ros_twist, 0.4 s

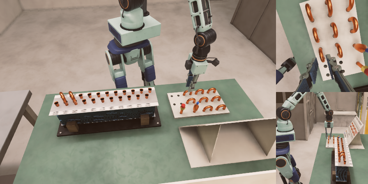R 485 106 84, -1 0 -100, 92 -38 -1, 27. Base. Camera 909 -430 713, -60 32 -73, 48 88 -1

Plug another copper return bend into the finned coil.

twist: {linear: {x: 0.001, y: 0.001, z: -0.003}, angular: {x: 0.00, y: 0.00, z: 0.00}}
gripper: {position: 0.027}
cmd_vel: {linear: {x: 0.000, y: 0.000}, angular: {z: 0.000}}
